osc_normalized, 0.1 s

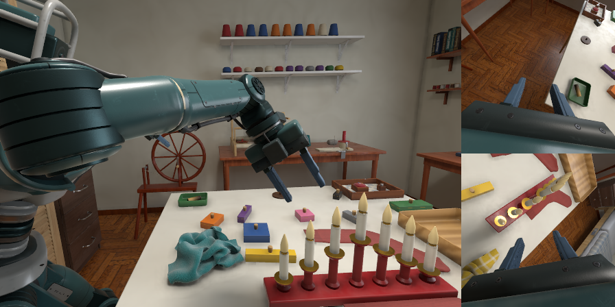R 384 -558 1045, 33 -41 -85, 42 -74 52, 58. L 589 365 1011, 65 -28 -71, -41 -91 -2, 50. Base. Camera -14 -789 1206, 66 72 -20, 73 -68 -3

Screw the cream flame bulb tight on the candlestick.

[-0.056, 0.017, 0.015, -0.067, -0.037, 0.046, -0.10, 0.000, 0.000, 0.000, 0.000, 0.000, 0.000, 0.08, 0.000, 0.000, 0.000]
